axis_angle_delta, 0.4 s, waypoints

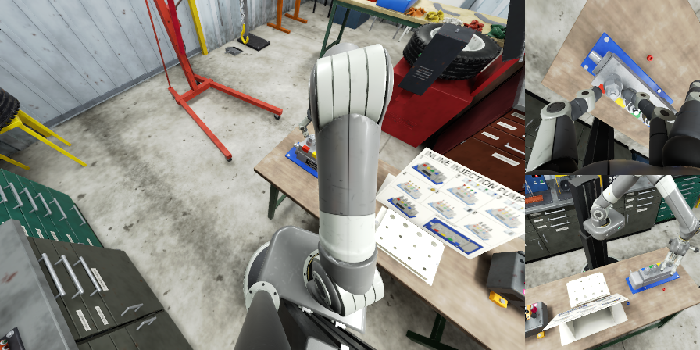R 617 156 195, 0 0 -100, 31 -95 0, 36, tips 0 -31 176, 30 125 157, 0 29 178, -30 124 157. Base. Camera 1 180 819, 46 17 -87, 35 -94 0

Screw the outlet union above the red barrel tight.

position: 0.0 -0.1 0.0; rotation: 0.00 0.00 1.00 42.3; gripper: 3.7; thumb: 0.0 0.0 0.0; index: 0.0 0.0 0.0; middle: 0.0 0.0 0.0; ring: 0.0 -0.1 0.1
base: 0.0 0.0 0.0
